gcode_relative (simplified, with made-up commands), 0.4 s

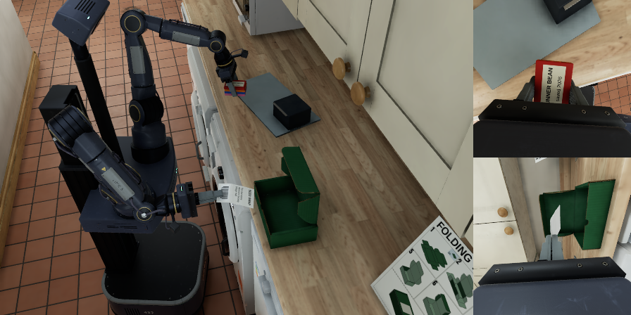R 408 -307 185, 97 26 0, 0 0 -100, 0. L 417 317 132, 28 -3 -96, -9 -100 0, 57. Base. Camera 558 -1154 1164, -8 72 -69, 100 6 -5

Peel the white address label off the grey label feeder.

T1 G91 G1 X-0.2 Y-0.1 Z0.1 A0.0 B0.0 C0.0 S0.0
T2 G91 G1 X-0.2 Y-0.1 Z0.1 A0.0 B0.0 C0.0 S51.7
M100 (base) 2.7 -11.7 0.5
